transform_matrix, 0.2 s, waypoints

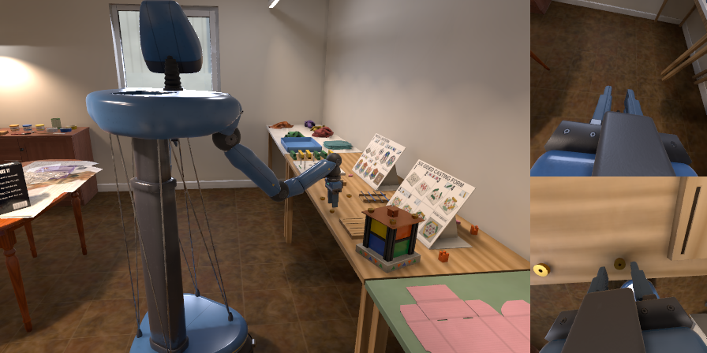R 533 -538 854, 5 -3 -100, -76 -65 -1, 42. L 482 448 1056, 66 38 -65, 50 -87 0, 26. Base. Camera -1049 -993 1523, 84 45 -31, 47 -88 1
right matrix: 0.645 -0.763 0.046 0.533 -0.762 -0.647 -0.034 -0.538 0.056 -0.013 -0.998 0.854; gripper: 0.042
left matrix: 0.562 0.500 0.659 0.482 0.325 -0.866 0.380 0.448 0.761 0.001 -0.649 1.056; gripper: 0.026
base: 0.000 0.000 0.000

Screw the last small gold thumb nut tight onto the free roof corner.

right matrix: 0.643 -0.764 0.050 0.532 -0.764 -0.645 -0.035 -0.539 0.058 -0.016 -0.998 0.834
left matrix: 0.559 0.501 0.660 0.481 0.336 -0.865 0.372 0.448 0.758 0.014 -0.652 1.056
